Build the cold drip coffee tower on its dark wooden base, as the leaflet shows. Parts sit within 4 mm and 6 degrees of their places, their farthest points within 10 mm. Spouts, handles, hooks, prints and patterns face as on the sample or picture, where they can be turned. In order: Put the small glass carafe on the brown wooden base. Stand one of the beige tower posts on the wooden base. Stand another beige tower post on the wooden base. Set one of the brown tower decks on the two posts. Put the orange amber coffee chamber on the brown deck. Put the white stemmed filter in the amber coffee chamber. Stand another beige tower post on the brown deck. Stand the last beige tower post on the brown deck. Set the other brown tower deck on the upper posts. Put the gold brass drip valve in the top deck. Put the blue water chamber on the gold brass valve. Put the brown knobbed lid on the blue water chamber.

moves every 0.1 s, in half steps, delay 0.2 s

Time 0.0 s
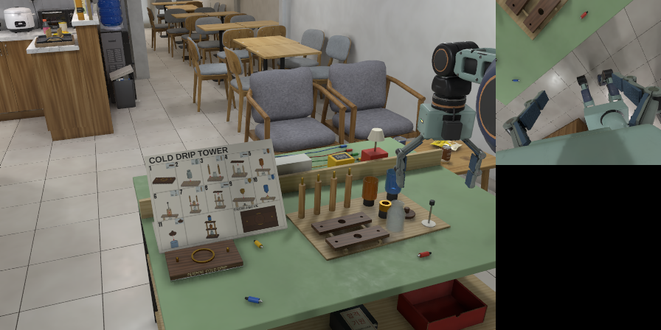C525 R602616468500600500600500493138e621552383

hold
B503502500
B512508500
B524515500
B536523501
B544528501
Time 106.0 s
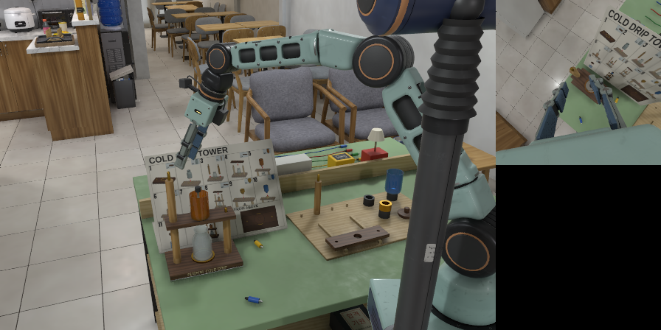C525 R463611512461591515536500593052e564542451

R589512555497510495500
R587518555497512495500
R585520554497512495500
R587524555497512495500
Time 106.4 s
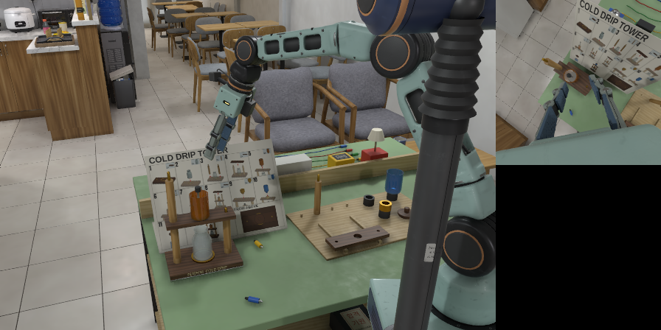C525 R483612524465592516544501590052e572539453

R584526556499512496500
R583526554499510496500
R583528554497510495500
R586532556497512495500
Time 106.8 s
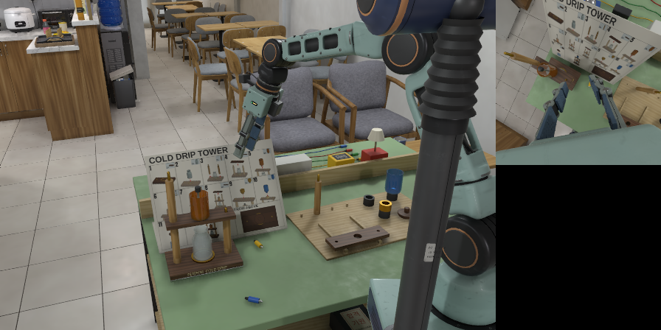C525 R501617536469593518552501585052e577539456

R584534556497512495500
R583534556497512495500
R581534555499510496500
R581538555499510496500
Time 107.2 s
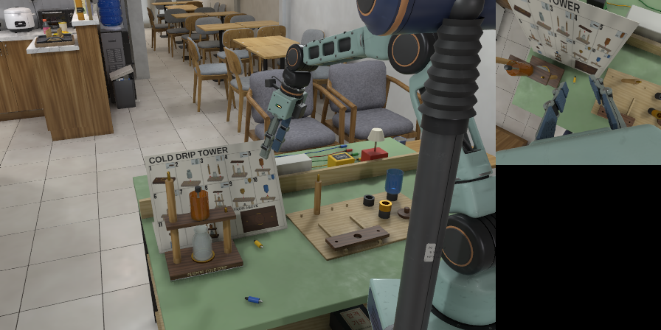C525 R520624548473595518559502581052e581541462

R579538553499512496500
R579542553499512496500
R577542553499510496500
R577546554497510495500
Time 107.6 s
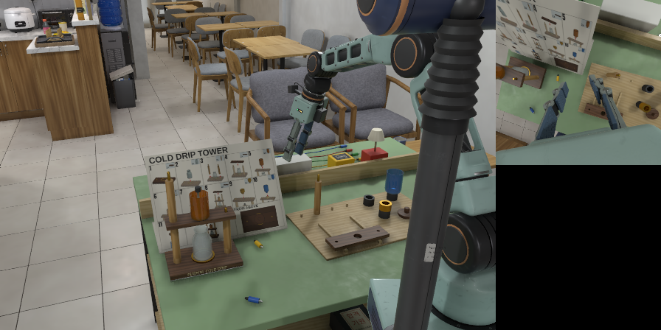C525 R537632560478596518565501576052e585545469

R573550554497510495500
R566556548499510496500
R555554540500508498500
R533544527500506498500
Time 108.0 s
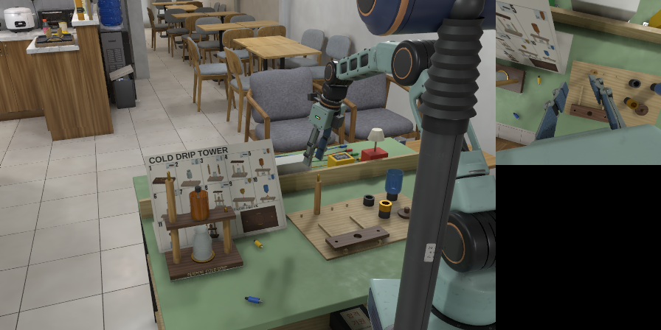C525 R554643571482597517571501571052e588553479

R517532516
R505516505
hold
R500500500
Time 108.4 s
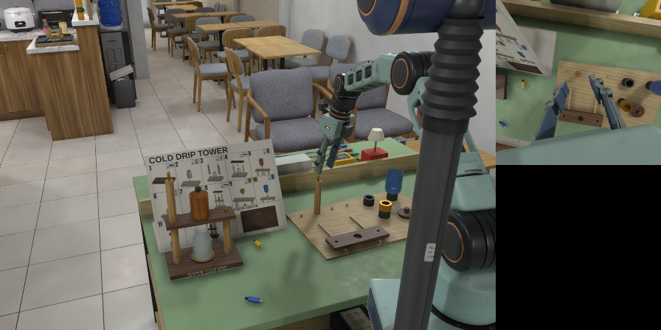C525 R560652577484597517573500568052e589558483

hold
hold
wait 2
R495516503
R491536506
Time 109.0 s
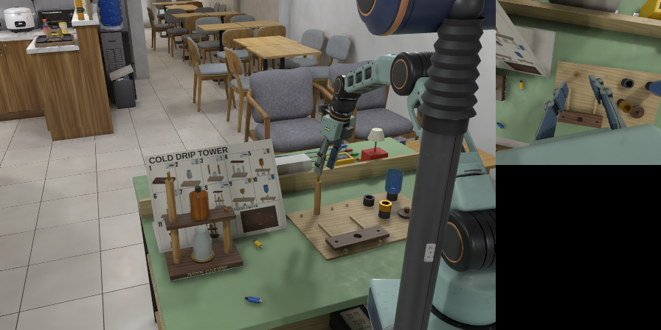C525 R560652577484597518573500568052e589558483

R488556510
R487562512
R488562510e485532522
R490554510e488528518
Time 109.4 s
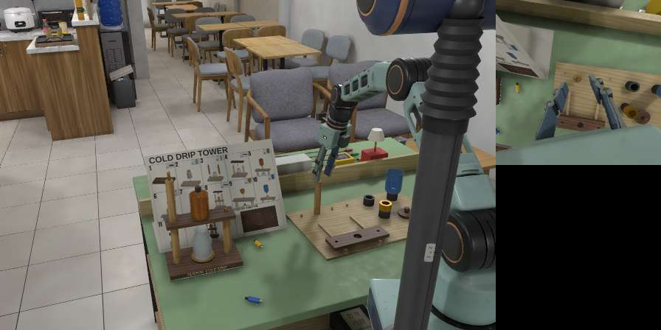C525 R558663579484597518573500568052e588563487

R492542509e493524515
R497530505e496516509
R498514502e499508504
hold
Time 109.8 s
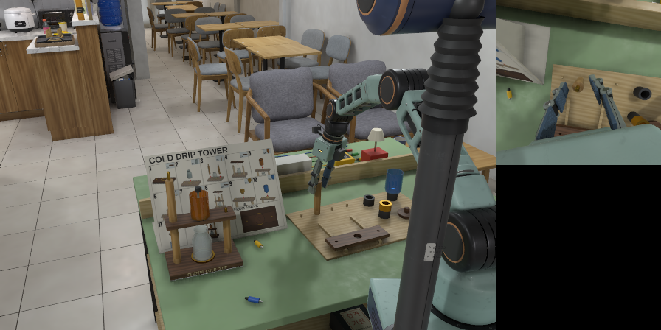C525 R556672580484597518573500568052e586569490

hold
R500500500500500502460
R500500500500500502460
R502500500500500500461
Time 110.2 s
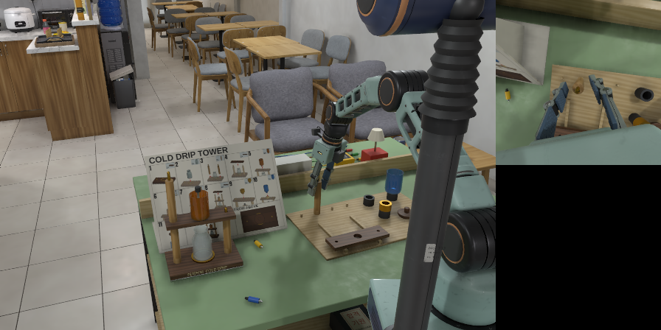C525 R556673580483597518573500568049e586569490

hold
hold
hold
hold
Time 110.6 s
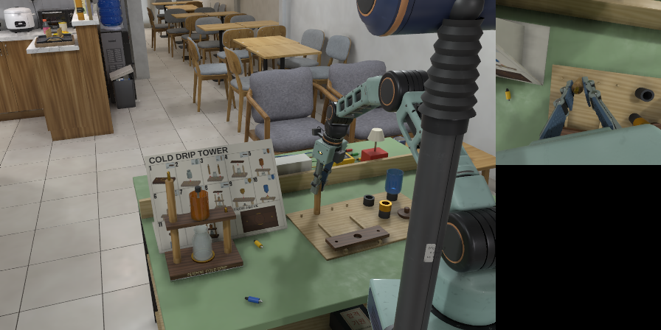C525 R556673580483597518573500568021e586569490

hold
R500484500
R498466500
R495446497
R489438492
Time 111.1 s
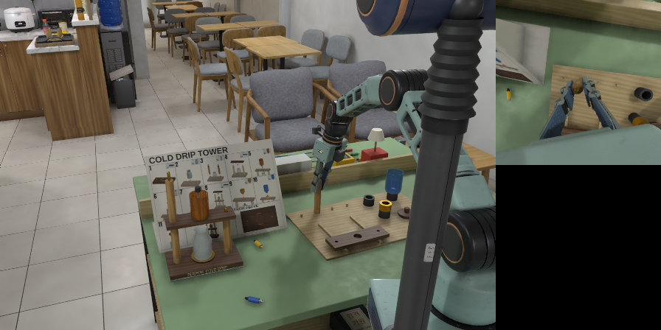C525 R556669580483597518573500568021e586567489

R470432478
R449432461500498500500
R435434450
R432442445
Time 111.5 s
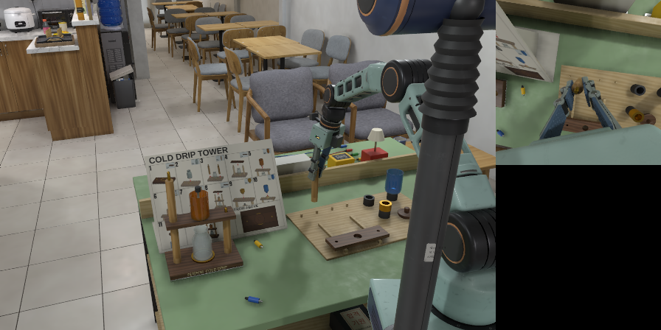C525 R550655576483597518573500568021e584559483

R428448442
R425450440498498500500
R424454442
R422456441500498500500
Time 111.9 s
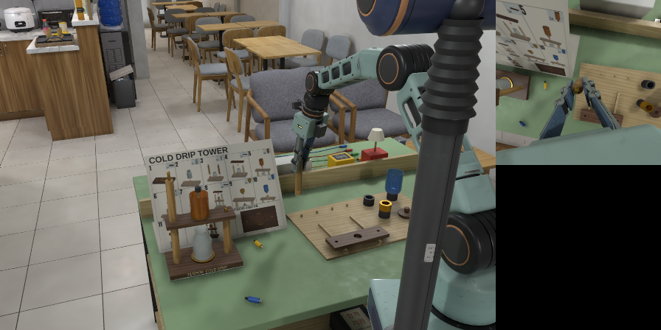C525 R534643563483597518573500569021e578551473

R422458441500498500500
R421460439
R421464439498498502500
R421464437
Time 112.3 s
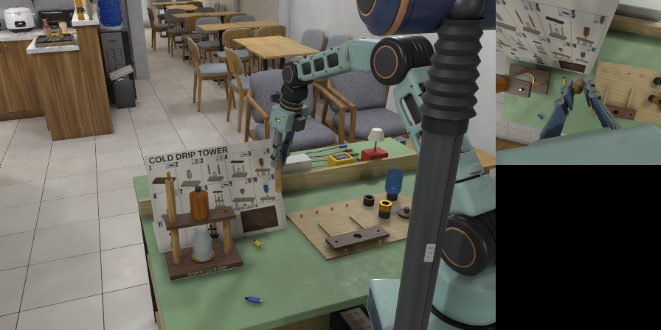C525 R517634550484597518572499570021e572546464

R421468437500498500500
R419470438
R417476436500498500500
R419480438
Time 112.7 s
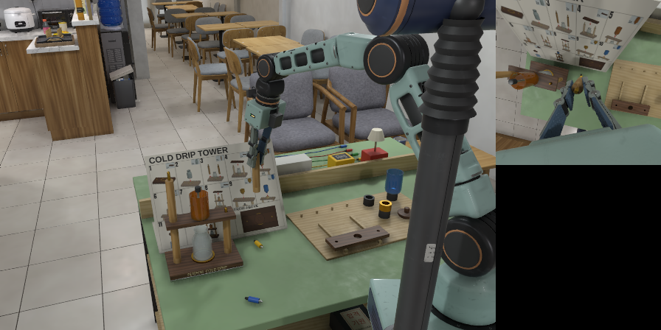C525 R500626536483597518571500570021e567544458

R428492444500498500500
R442506455
R463520472500498502500
R484524489
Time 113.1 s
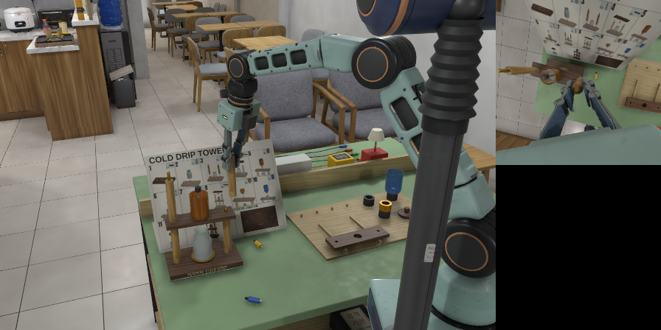C525 R484625524484597518570499571021e560545454

R496518497
hold
hold
hold
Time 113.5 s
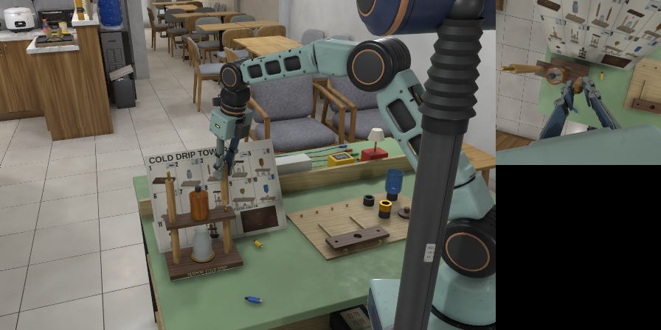C525 R482628522482597517570500572021e559546454

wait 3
R500502500
R500508498
R500512498
R498510498
R498510500
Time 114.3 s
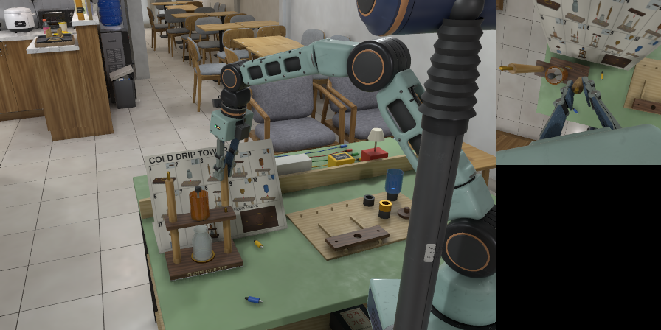C525 R482630522482597517570500572021e559546454

R500512500
R502512500
R502510500
R500512500
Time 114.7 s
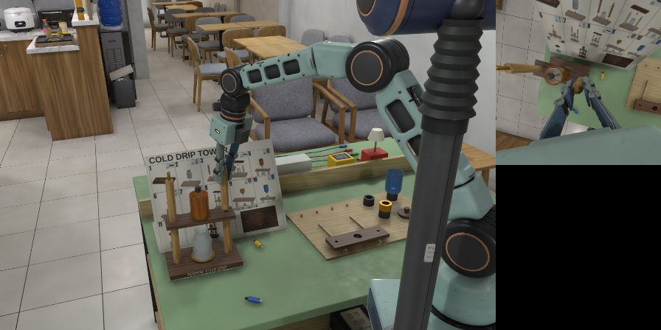C525 R482632522482597518570500572021e559546454

R500518500
R500520500
R500520498
R500524500
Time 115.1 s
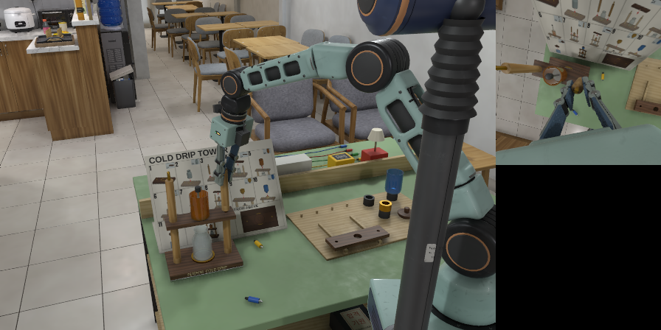C525 R482633522482597518570500572021e559546454

R500526500e490506500
R498502502500500500500
R500496500498500498500
R500496500
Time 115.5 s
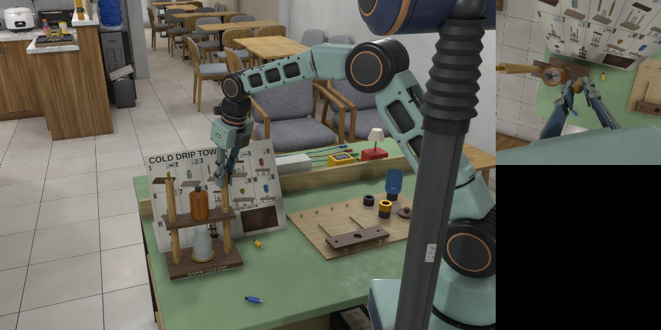C525 R482634522482597518570500572021e558546454

R500496498
hold
hold
hold
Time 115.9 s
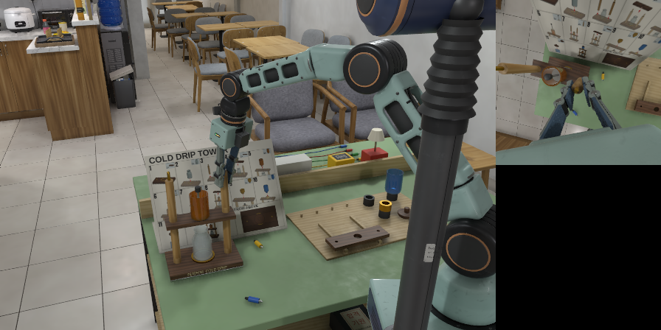C525 R482634522483597518570499572021e558546454

R500500498
R502504498
R502510498
R502514500498500500500
R502520500
R502524500
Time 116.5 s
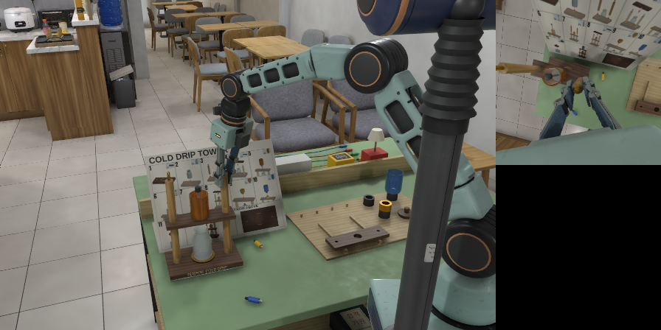C525 R482634522482597518570500572021e558546454

R504528499
hold
hold
hold
